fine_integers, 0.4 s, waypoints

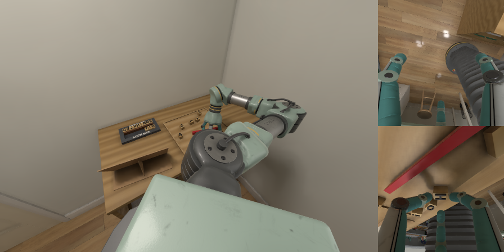R 65 -556 893, 2 36 -93, -84 52 18, 40, tips 0 -29 146, 24 14 147, -24 14 147. L 423 160 1088, 0 0 -100, 0 -100 0, 142, tips 0 82 147, 71 -41 147, -71 -41 147. Base. Head -74 43. Camera 46 -81 1411, 20 -70 -68, -96 -27 0
6507,-55606,89271,-13813,25625,4624,4027,0,-2872,14648,2428,1393,14686,-2405,1374,14653,42277,16049,108846,-31402,-10,27,14210,0,8201,14657,7109,-4105,14653,-7109,-4105,14653,0,0,0,-12924,7514

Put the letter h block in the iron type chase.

6579,-55632,88652,-13830,25625,4600,3841,0,-2675,14647,2235,1291,14683,-2218,1287,14658,42289,16042,108840,-31412,-8,14,14210,0,8202,14656,7109,-4105,14653,-7108,-4105,14653,9,7,2,-12918,7513
